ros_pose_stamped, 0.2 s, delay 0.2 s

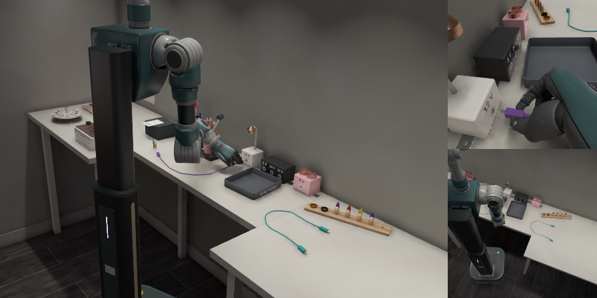R 473 -185 38, 58 -29 -76, -44 -90 1, 2, tips 16 34 125, 16 58 126, 6 44 66, -10 41 59, -22 40 54. Base. Camera -1116 -942 823, 82 43 -38, 48 -88 4
pose: {position: {x: 0.4731, y: -0.1854, z: 0.0376}, orientation: {x: 0.914, y: -0.209, z: 0.336, w: 0.082}}
gripper: {position: 0.0021}
thumb: {thumb_x: 0.0160, thumb_y: 0.0341, thumb_z: 0.1245}
index: {index_x: 0.0158, index_y: 0.0582, index_z: 0.1256}
middle: {middle_x: 0.0065, middle_y: 0.0441, middle_z: 0.0663}
ring: {ring_x: -0.0102, ring_y: 0.0413, ring_z: 0.0589}
little: {little_x: -0.0219, little_y: 0.0401, little_z: 0.0535}
base: {forward: 0.0000, left: 0.0000, turn_left: 0.000}

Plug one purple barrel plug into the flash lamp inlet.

pose: {position: {x: 0.4837, y: -0.1884, z: 0.0374}, orientation: {x: 0.914, y: -0.217, z: 0.332, w: 0.086}}
gripper: {position: 0.0000}
thumb: {thumb_x: 0.0161, thumb_y: 0.0404, thumb_z: 0.1224}
index: {index_x: 0.0170, index_y: 0.0527, index_z: 0.1241}
middle: {middle_x: 0.0064, middle_y: 0.0439, middle_z: 0.0658}
ring: {ring_x: -0.0104, ring_y: 0.0414, ring_z: 0.0589}
little: {little_x: -0.0215, little_y: 0.0401, little_z: 0.0536}
base: {forward: -0.0001, left: 0.0000, turn_left: 0.000}
